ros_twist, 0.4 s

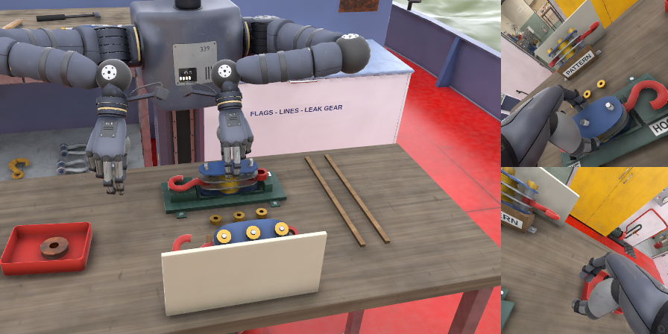R 479 -269 128, 0 0 -100, 94 -35 0, 39, tips 15 20 125, 23 73 126, 6 74 125, -10 40 66, -21 39 59. L 420 -4 81, 2 0 -100, -99 10 -2, 54, tips 15 -10 124, 23 -80 126, 6 -80 125, -10 -43 56, -22 -42 51. Base. Camera 1387 -341 734, -78 32 -54, 35 93 4

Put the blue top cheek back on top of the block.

right_twist: {linear: {x: 0.000, y: 0.000, z: 0.000}, angular: {x: 0.00, y: 0.00, z: 0.00}}
right_gripper: {position: 0.039}
right_thumb: {thumb_x: 0.000, thumb_y: 0.000, thumb_z: 0.000}
right_index: {index_x: 0.000, index_y: 0.000, index_z: 0.000}
right_middle: {middle_x: 0.000, middle_y: 0.000, middle_z: 0.000}
right_ring: {ring_x: 0.000, ring_y: 0.000, ring_z: 0.000}
right_little: {little_x: 0.000, little_y: 0.000, little_z: 0.000}
left_twist: {linear: {x: 0.005, y: 0.007, z: -0.003}, angular: {x: 0.00, y: 0.00, z: 0.00}}
left_gripper: {position: 0.040}
left_thumb: {thumb_x: 0.000, thumb_y: 0.000, thumb_z: 0.000}
left_index: {index_x: 0.000, index_y: 0.000, index_z: 0.000}
left_middle: {middle_x: 0.000, middle_y: 0.000, middle_z: 0.000}
left_ring: {ring_x: 0.000, ring_y: 0.000, ring_z: 0.000}
left_little: {little_x: 0.000, little_y: 0.000, little_z: 0.000}
cmd_vel: {linear: {x: 0.000, y: 0.000}, angular: {z: 0.000}}
